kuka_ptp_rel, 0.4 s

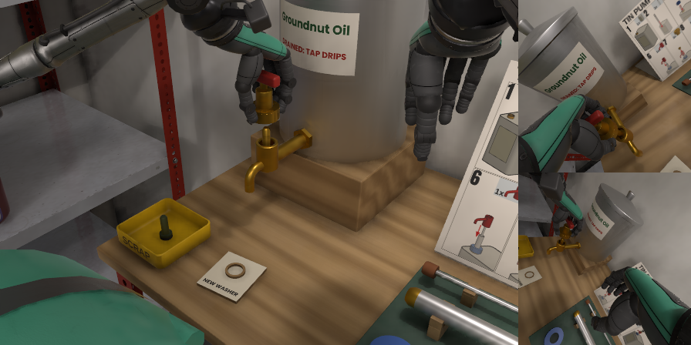R joints 92 60 -58 109 -100 82 -155, 522 -200 292, -1 0 -100, 92 39 -1, 54, tips 14 12 125, 21 81 125, 4 82 125, -13 82 122, -28 84 110. L joints 81 25 -56 90 48 -86 38, 607 47 217, 1 0 -100, -97 23 -1, 35, tips 16 -22 124, 22 -72 125, 4 -73 125, -12 -67 122, -28 -70 110. Torso joints 230. Camera 35 -337 554, 69 48 -54, 56 -83 -2

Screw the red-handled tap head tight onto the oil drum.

R: PTP_REL {A1 -0.07, A2 0.23, A3 0.08, A4 0.12, A5 0.12, A6 -0.08, A7 -0.07}
R: GRIP(54.4)
L: PTP_REL {A1 0.20, A2 -1.33, A3 -0.81, A4 0.54, A5 -2.10, A6 -1.87, A7 4.13}
L: GRIP(20.5)
